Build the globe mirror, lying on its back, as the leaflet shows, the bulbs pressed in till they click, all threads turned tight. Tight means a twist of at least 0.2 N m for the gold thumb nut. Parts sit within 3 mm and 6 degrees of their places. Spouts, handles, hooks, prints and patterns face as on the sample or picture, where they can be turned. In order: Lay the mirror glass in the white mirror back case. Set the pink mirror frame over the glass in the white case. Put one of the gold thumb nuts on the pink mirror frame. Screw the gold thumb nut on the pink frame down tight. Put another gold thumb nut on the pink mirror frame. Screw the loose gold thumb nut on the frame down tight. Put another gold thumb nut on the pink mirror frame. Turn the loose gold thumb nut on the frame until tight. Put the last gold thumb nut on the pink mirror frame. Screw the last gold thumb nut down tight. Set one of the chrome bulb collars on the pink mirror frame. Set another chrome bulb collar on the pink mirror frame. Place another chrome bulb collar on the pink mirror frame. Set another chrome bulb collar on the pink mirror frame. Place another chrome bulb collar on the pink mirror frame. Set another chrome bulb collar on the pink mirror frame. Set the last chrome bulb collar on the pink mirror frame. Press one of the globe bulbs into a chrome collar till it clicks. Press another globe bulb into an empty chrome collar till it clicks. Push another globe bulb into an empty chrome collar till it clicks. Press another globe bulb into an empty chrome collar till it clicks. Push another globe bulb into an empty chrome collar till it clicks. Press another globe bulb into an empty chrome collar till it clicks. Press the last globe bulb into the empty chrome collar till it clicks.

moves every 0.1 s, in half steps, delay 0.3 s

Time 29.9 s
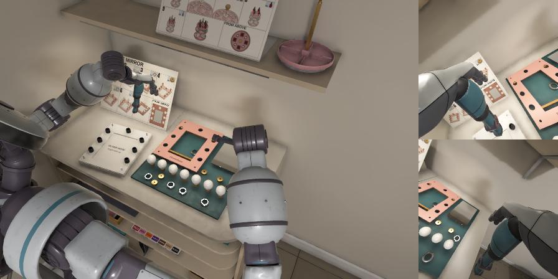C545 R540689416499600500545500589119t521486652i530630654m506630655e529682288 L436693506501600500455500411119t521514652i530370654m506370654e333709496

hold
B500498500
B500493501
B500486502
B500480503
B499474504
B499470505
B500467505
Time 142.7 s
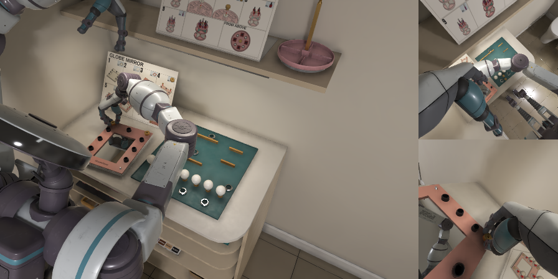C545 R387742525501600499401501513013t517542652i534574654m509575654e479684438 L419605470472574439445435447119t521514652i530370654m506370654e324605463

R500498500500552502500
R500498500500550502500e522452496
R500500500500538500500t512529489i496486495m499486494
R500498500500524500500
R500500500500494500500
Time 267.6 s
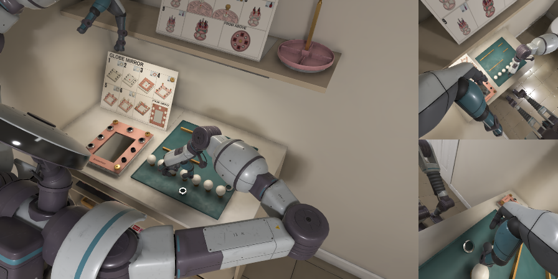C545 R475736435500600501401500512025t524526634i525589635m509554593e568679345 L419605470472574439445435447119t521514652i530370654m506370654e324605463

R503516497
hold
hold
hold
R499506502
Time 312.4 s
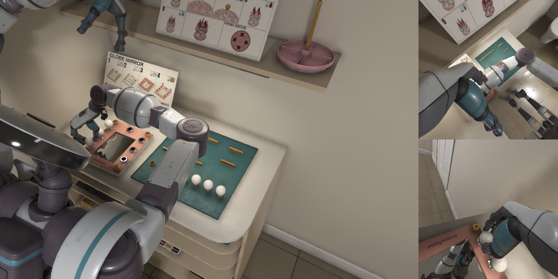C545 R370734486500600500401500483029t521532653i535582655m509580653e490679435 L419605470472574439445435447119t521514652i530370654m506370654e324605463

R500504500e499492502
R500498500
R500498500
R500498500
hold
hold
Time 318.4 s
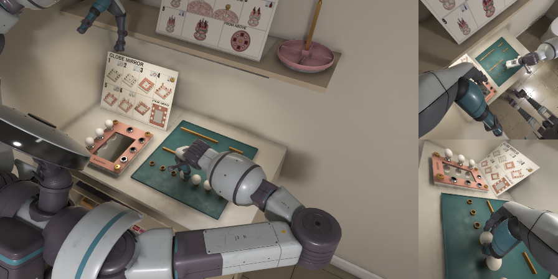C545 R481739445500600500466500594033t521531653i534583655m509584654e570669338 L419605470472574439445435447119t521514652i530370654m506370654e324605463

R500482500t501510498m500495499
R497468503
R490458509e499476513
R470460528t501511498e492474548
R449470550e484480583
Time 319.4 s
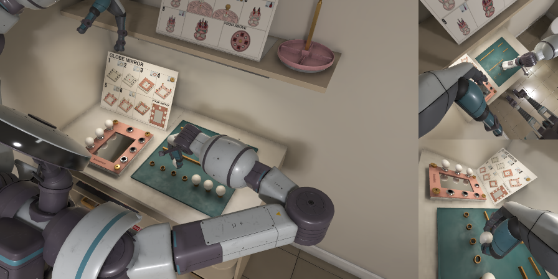C545 R471728454500600500466500594031t521531653i534583655m509583654e566663354 L419605470472574439445435447119t521514652i530370654m506370654e324605463

R421492576e445494601
R421496576e439498598
R422498576e439498590
R422496576e432500588
R422494576e430502582
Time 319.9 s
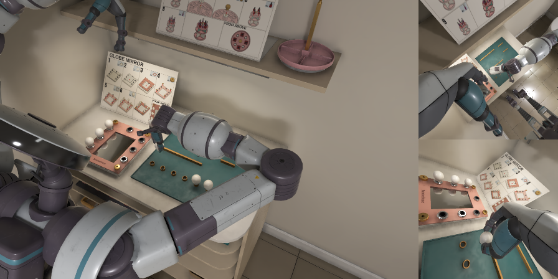C545 R450725475501600499466501594031t522532653i534583655m508582654e553661385 L419605470472574439445435447119t521514652i530370654m506370654e324605463

R421496576e429500576
R422500576e427502570
R425502571e426504565
R432504565e432506555
R444506556e441508544
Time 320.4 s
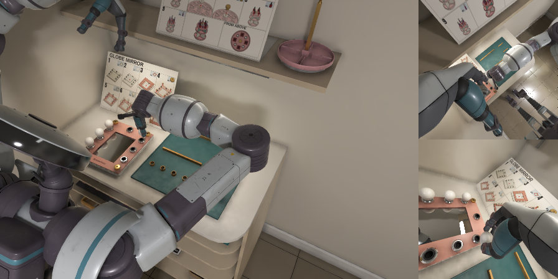C545 R429725496501600499466501594031t522532653i534583655m508582654e534660408 L419605470472574439445435447119t521514652i530370654m506370654e324605463

R456510544502500501500e455512532
R473514530e470510520
R486514518
R496510507
R498506500
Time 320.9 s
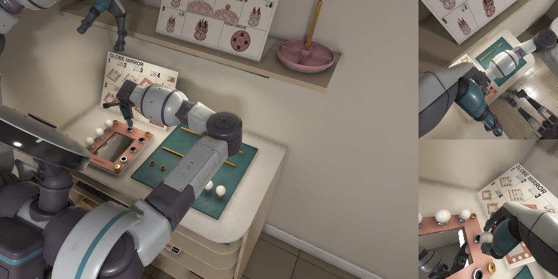C545 R411726512501600499466501594031t522532653i534583655m508582654e516662423 L419605470472574439445435447119t521514652i530370654m506370654e324605463

R500500500
hold
Rt501516496i499491498m500493498
R502502500t502527492i498486496m500488496
R504506501t502531490i498483495m500486495
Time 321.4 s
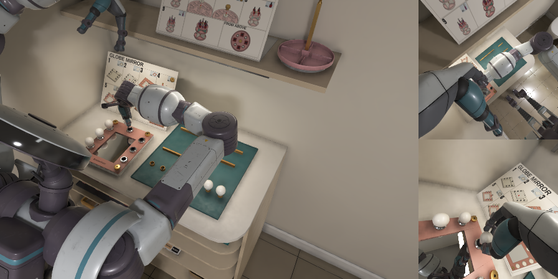C545 R409728514500600500466500594031t522532653i534583655m508582654e513663424 L419605470472574439445435447119t521514652i530370654m506370654e324605463

R502510501t503532490i497482495m499485495
R502512500
R500514500
R500514500t503532489m500486494
R500514500500500502500
R500512500
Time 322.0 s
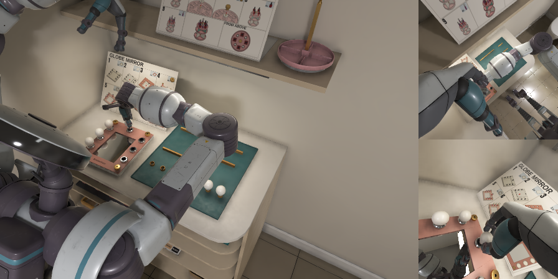C545 R410730514500600500466500594029t521532653i533582655m508581654e514664424 L419605470472574439445435447119t521514652i530370654m506370654e324605463

R500514500
R500514500
R500516500
R500522500
R502524500
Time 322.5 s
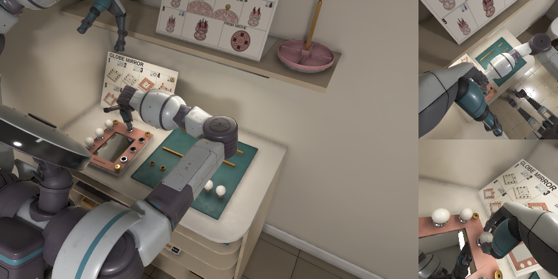C545 R410734514499600500466500594029t521532653i533582655m509581654e514667424 L419605470472574439445435447119t521514652i530370654m506370654e324605463

R502528501
R500528502
hold
R502522501
R502512501e500494500
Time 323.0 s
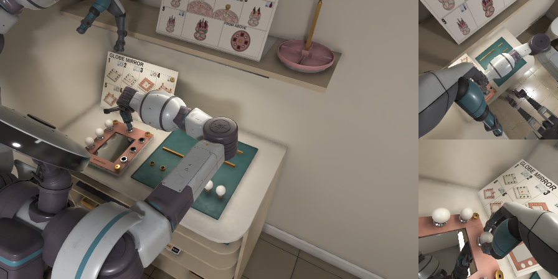C545 R410734514499600501466499594029t521532653i533582655m508581654e514668424 L419605469472574439445435447119t521514652i530370654m506370654e324605463

R500504502
R500498500500500498500
hold
hold
hold
Rt502517496i499491498m500493498
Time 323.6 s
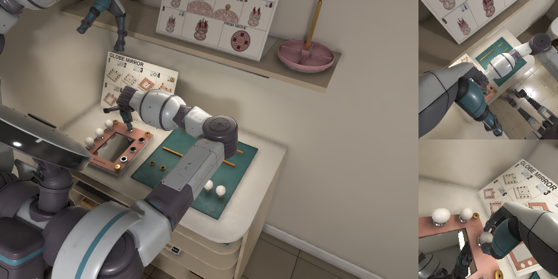C545 R410734514500600500466499594029t521532653i533581655m509581654e514667424 L419605470472574439445435447119t521514652i530370654m506370654e324605463

R500498502t500499500i500499500m500499500
Ri500501500m500501500
R500498500
R502486500t500501500i500501500m500501500
R504474499t500500499i500501500m500501500
R515464494t500496500i500505500m500505500
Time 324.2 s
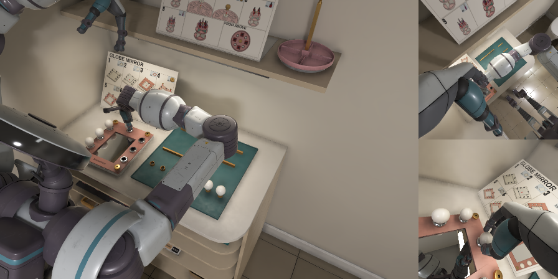C545 R410734515500600501466499594033t521529653i534583655m509582654e514667424 L419605470472574439445435447119t521514652i530370654m506370654e324605463

R531462486t500493500i500508500m500509500
R557470473t500491500i500510499m500511500e551476464
R576482460t500494500
R588490448i500504500
R590496442e581496430
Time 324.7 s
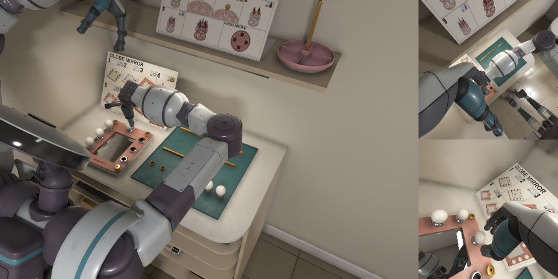C545 R414726512500600501466499594044t521525653i534589655m509589654e517663422 L419605470472574439445435447119t521514652i530370654m506370654e324605463

R591500437e579496424
R589500436498502500500e575500421
R586500432e568496418
R583500431
R583502429
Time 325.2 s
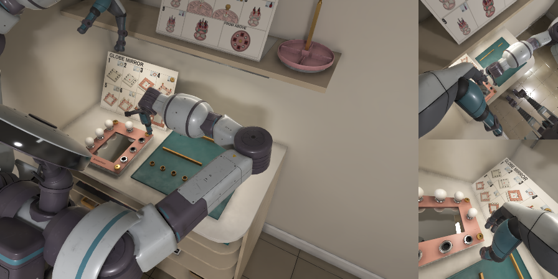C545 R438724497500600501466499594054t521521653i534595655m509595654e538661405 L419605470472574439445435447119t521514652i530370654m506370654e324605463

R582506427e560504404
R580504426e552500404
R578504424e548502399
R577506422e546504391
R577506420e539506389
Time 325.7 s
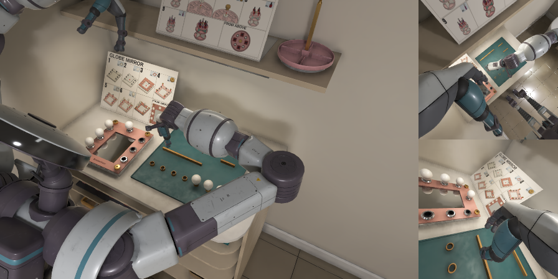C545 R461725478499600501467499594054t521521653i534595655m509595654e556662380 L419605470472574439445435447119t521514652i530370654m506370654e324605463

R574508419e531506389
R570506420498502499500e528506385
R562508420e519506390
R555512424
R544510437
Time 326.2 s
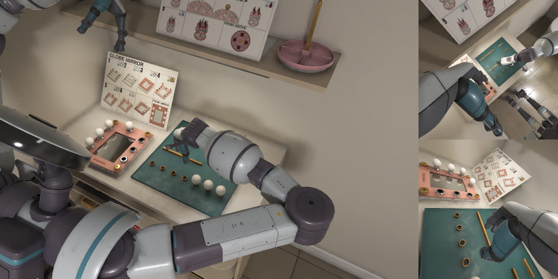C545 R481726457500600501467499594054t521521653i534595655m509595654e567663350 L419605470472574439445435447119t521514652i530370654m506370654e324605463

R532518446
R523512467
R511514481
R504510491
hold
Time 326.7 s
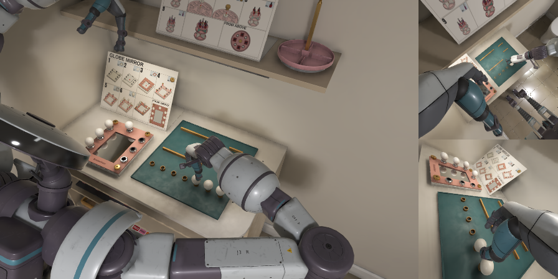C545 R493729439500600501468499595054t521521653i534595655m509595654e571666324 L419605470472574439445435447119t521514652i530370654m506370654e324604463

hold
R500508502
R501518504
R500526506
R500526506
R499524502
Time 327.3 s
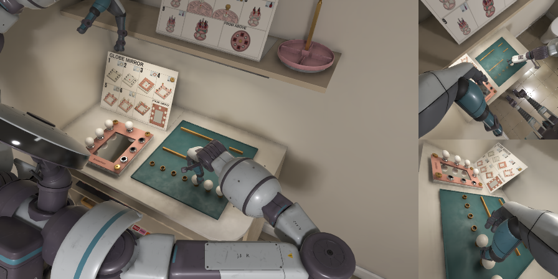C545 R494731437500600500468500595054t521521653i534595655m509595654e571667320 L419605470472574439445435447119t521514652i530370654m506370654e324604463

R500520500t500503500i500498500m500499500
R500514500t500506500i500495500m500495500
R500508500t500509500i500491500m500492500
Rt500510500i500490500m500490500
Rt500510500i500489500m500489500
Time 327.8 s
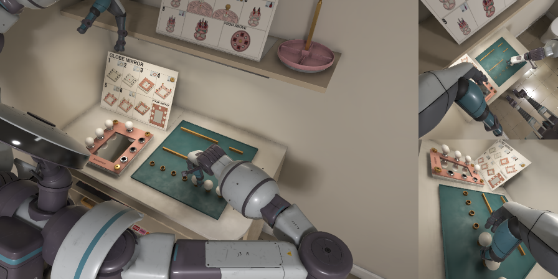C545 R494738438500600500468500595053t521521653i534595655m509595654e571670322 L419605470472574439445435447119t521514652i530370654m506370654e324604463

Rt500508501i500494500m500495500
Rt500496500i500500499m500499500
Rt501504499i499497499m500499499
Rt502510497i499494498m500496498
Rt502515496i499492498m500495498
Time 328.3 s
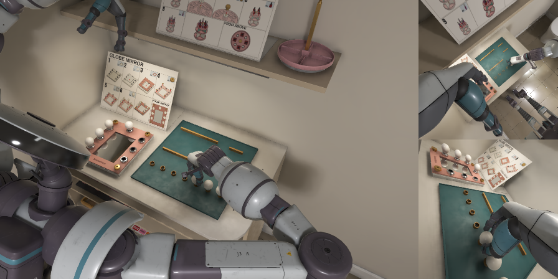C545 R494739438500600500468500595032t521531654i534584655m509582655e571670322 L419605470472574439445435447119t521514652i530370654m506370654e324604463

Rt502514497
Ri499491498m500495498
R500492500
R500482500
R497466503m500495499
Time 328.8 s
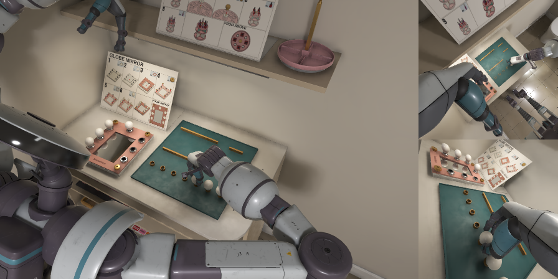C545 R494739438500600500468500595031t521532653i534583655m509582654e571670322 L419605470472574439445435447119t521514652i530370654m506370654e324604463

R490456509
R468460527e499482546
R446472547e497482583
R430480564e491486610
R421486570e481492625
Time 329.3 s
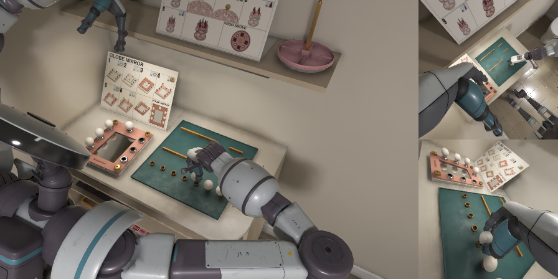C545 R493732439500600500468500595030t521531653i534583655m509581654e571668323 L419605470472574439445435447119t521514652i530370654m506370654e324604463

R418486575e476490624
R415492571e469494622
R415492571e459496622
R417492571e457496612
R417496571e451498608
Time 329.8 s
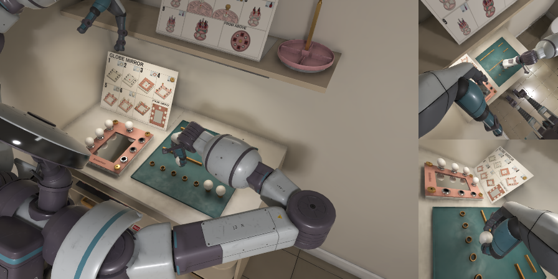C545 R475727455500600499468501595030t521531653i534583655m509581654e567664351 L419605470472574439445435447119t521514652i530370654m506370654e324604463

R418494573e445498605
R417498571e441500600
R417498571e436496595
R420498568
R427502562
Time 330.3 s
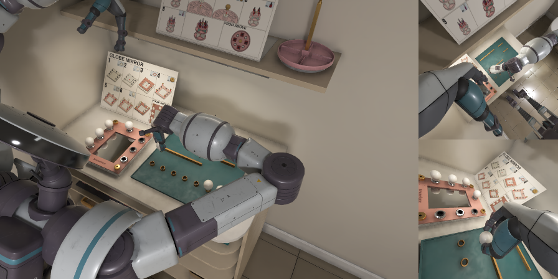C545 R452725475500600499468501595030t521531653i534583655m509581654e554663383 L419605470472574439445435447119t521514652i530370654m506370654e324604463

R441508552
R455512541e460506543
R470514526e474504527
R483514515
R493510506
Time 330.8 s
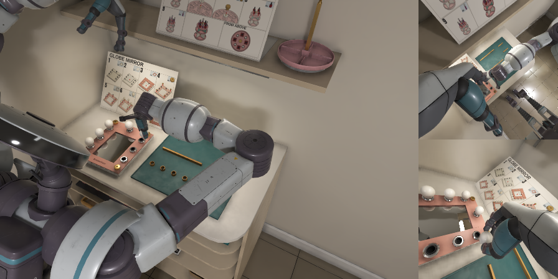C545 R432725492501600499468501595030t521531653i534583655m509581654e537664405 L419605470472574439445435447119t521514652i530370654m506370654e324604463

hold
hold
hold
R502504500t502522494i498488497m500492497
R502508500500502502500t503532490i497483495m499487495
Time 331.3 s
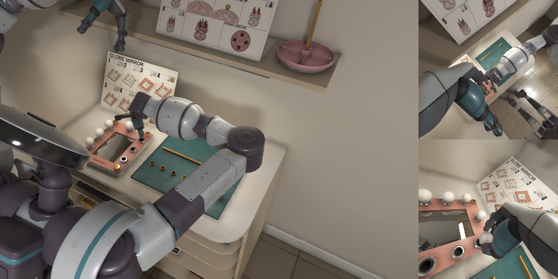C545 R427728496500600500468500595030t521531653i534583655m509581654e533665409 L419605470472574439445435447119t521514652i530370654m506370654e324604463

R500510500
R500512500500500500500t504532490i497481495m499486495
R500514500t504532489
R500514500
R500512500
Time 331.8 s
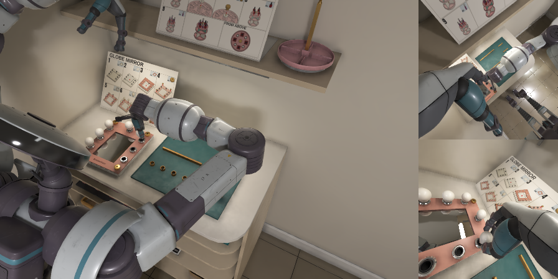C545 R427730496500600500468500595029t520533653i534583655m508581654e534666409 L419605470472574439445435447119t521514652i530370654m506370654e324605463

R500512500
R500514500
R500516500
R500516500
R500522500
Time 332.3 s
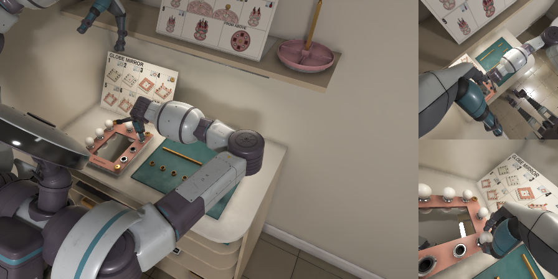C545 R427733496500600500468500595028t521533653i534583655m508580654e533669409 L419605470472574439445435447119t521514652i530370654m506370654e324605463

R500526502e500506500
R500530502
hold
hold
R502522501
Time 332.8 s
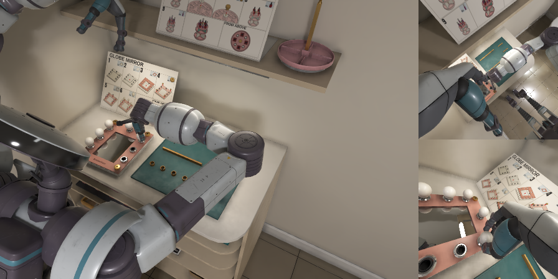C545 R427734496499600501468499595028t520532653i534582655m508580654e533670409 L419605470472574439445435447119t521514652i530370654m506370654e324604463

R502514501
R500506502
R500500500
R500498500
hold
hold
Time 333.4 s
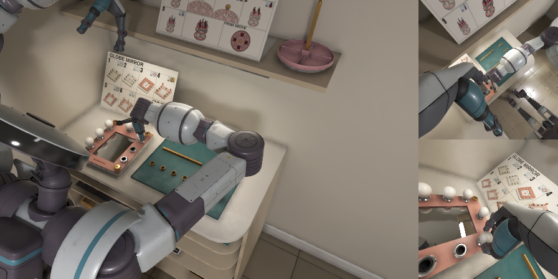C545 R427734496500600500468499595028t520532653i534582655m508580654e533669409 L419605470472574439445435447119t521514652i530370654m506370654e324604463

Rt503525493i498486496m500489496
Rt501508498i499495499m500496499
Rt500499500i500501500m500501500
R500498500
R500486500i500501500m500501500
R504474499t500500499i500501500m500501500
R515464496t500497500i500503500m500503500
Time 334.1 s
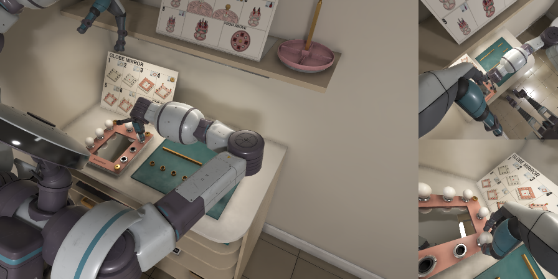C545 R427734496500600500468500595032t520530653i534584655m508581654e533669409 L419605470472574439445435447119t521514652i530370654m506370654e324604463

R532462488t500494500i500506499m500507500e525472475
R560470476t501492500i499508499m501510500e544476454
R582482464t501492501i499508500m501510501e561486433
R593494453498498500500t501495500m501507500e566500421
R596496446t500498500e568498410
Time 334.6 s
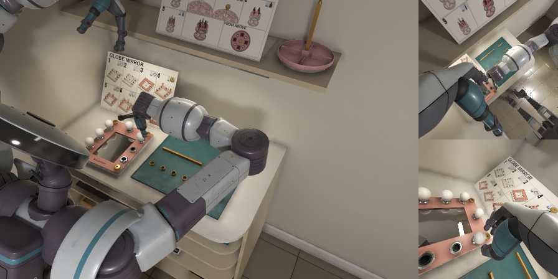C545 R432726495500600501468499595040t520527653i534588655m508586654e536665407 L419605470472574439445435447119t521514652i530370654m506370654e324604463

R594498441e564498405
R589500438500500500500e559502402
R587504436e555502399
R589502436e548502397
R588502432e541500394
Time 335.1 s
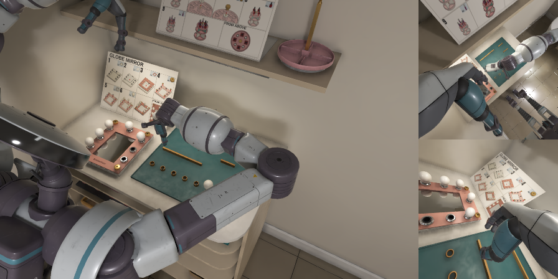C545 R457724481499600501467499595054t521521653i533595655m509595654e553663385 L419605470472574439445435447119t521514652i530370654m506370654e324604463

R585506429e537502389
R582504427498498499500e533502386
R579506424e526506384
R577506422e520506379
R573508421e513506383
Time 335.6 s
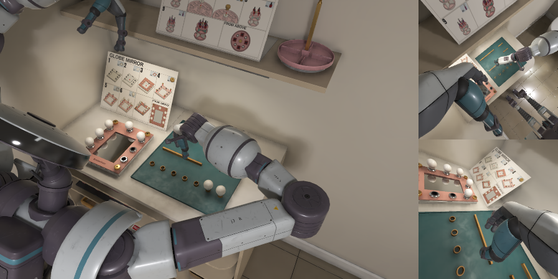C545 R480725462500600501467499594054t521521653i533595655m509595654e566664355 L419605470472574439445435447119t521514652i530370654m506370654e324604463

R567510423e509506382
R560510427
R546510439
R534516448498498500500
R520514466
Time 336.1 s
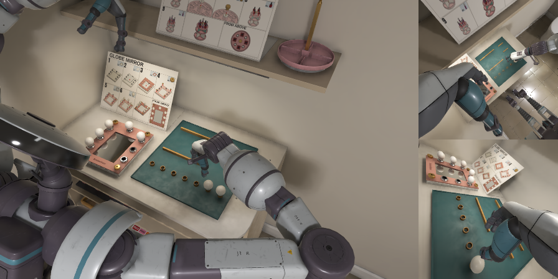C545 R498727443500600500467499594054t521521653i533595655m509595654e571666323 L419605470472574439445435447119t521514652i530370654m506370654e324605463

R511514481
R504510491
R501504498
hold
hold
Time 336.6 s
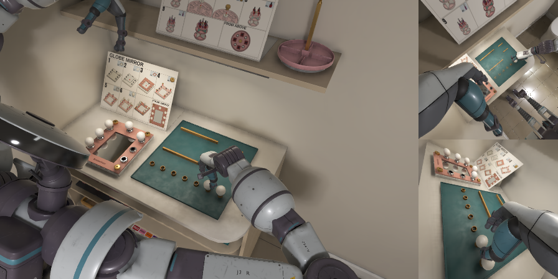C545 R507731430500600500466500594054t521521653i533595655m509595654e570668306 L419605470472574439445435447119t521514652i530370654m506370654e323604463

R500508502e501512504 Le506508500
R499518504
R500524506
R501524506
R500526502
R498520500t500502500i500497499m500499500
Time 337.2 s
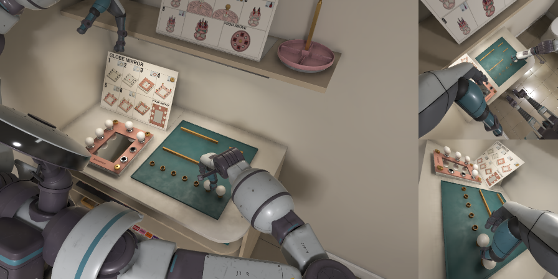C545 R507733430500600500466500594054t521521653i533595655m509595654e570670306 L419606470472574439445435447119t521514652i530370654m506370654e324605463

R498514500t500506500i500494499m500495500
R500508500t500509500i500491500m500492500
Rt500510500i500490500m500490500
Rt500510500i500490500m500489500
Rt500509500i500496500m500495500
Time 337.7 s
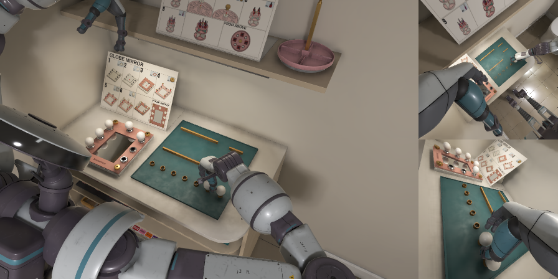C545 R507738431500600500466500594050t521523653i533592654m509594654e570671307 L419605470472574439445435447119t521514652i530370654m506370654e324605463

R500502500t500496500i500501500m500495500
Rt501503499i500497499m500499499
R500502500t501509498i499494499m499496499
Rt501513497m499497498
Rt501510498m500497499
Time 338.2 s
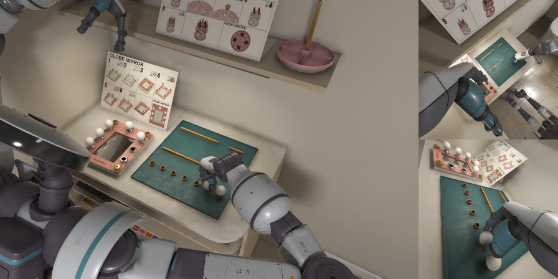C545 R507739431500600500466500594033t521530654i534584655m509583655e570671307 L419605470472574439445435447119t521514652i530370654m506370654e324605463

R500500500t501510498i499493498m500496499
R500492500
R500482500t501510498
R497468503t501511498
R487458507
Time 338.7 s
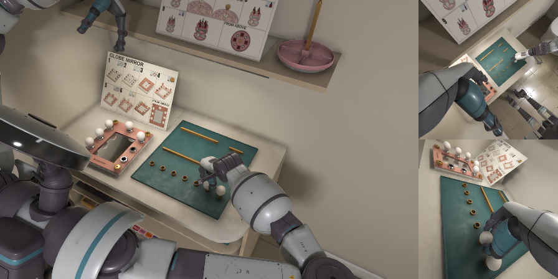C545 R507739431500600500466500594031t521531653i534584655m509582654e570671307 L419605470472574439445435447119t521514652i530370654m506370654e324605463

R464462520
R439472534t501512498e506488571
R419480548500500498500m500495498e507488597
R409486555i499493498e501492615
R404490554t501513497i499492498e493496624
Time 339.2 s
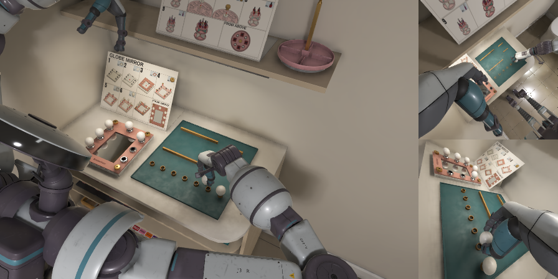C545 R503731433499600500466500594031t521531653i534583655m509581654e570670310 L419605470472574439445435447119t521514652i530370654m506370654e324605463

R404488554t501514496e488494621
R406492551t502514497e478496623
R406492553e473496621
R405494556e468498618
R405496556e462498615
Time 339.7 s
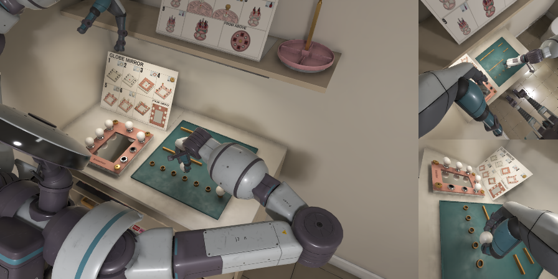C545 R479727447500600499466501594031t521531653i534583654m509581654e569667341 L419605470472574439445435447119t521514652i530370654m506370654e324605463

R404498554e455498613
R406498553e446500611
R404496554e443500606
R406498553e435500601
R410502550e437502591
